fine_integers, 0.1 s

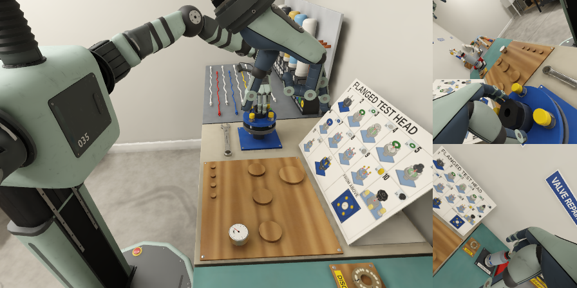R 508 -104 427, -1 0 -100, 100 1 -1, 61, tips 13 -11 103, 13 89 104, 5 37 62, -9 34 56. L 500 440 137, 0 -1 -100, -14 99 -1, 58, tips 12 -5 104, 20 -74 105, 5 -77 105, -8 -34 52. Base. Camera 464 -390 573, -14 79 -59, 99 13 -6
50849,-10411,42691,-22139,-22256,126,6068,1267,-1056,10322,1269,8886,10371,509,3659,6230,-861,3386,5565,50039,43996,13731,-2163,31317,-101,5782,1231,-483,10417,2001,-7392,10517,512,-7658,10480,-809,-3398,5246,0,0,0

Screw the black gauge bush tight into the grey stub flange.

50837,-10426,42699,-22134,-22249,117,6060,1273,-1056,10331,1277,8803,10424,498,3666,6229,-829,3355,5586,50062,43939,13704,-2574,31297,-117,5730,1243,-504,10394,2028,-7392,10504,510,-7388,10486,-809,-3398,5546,2,-4,-3
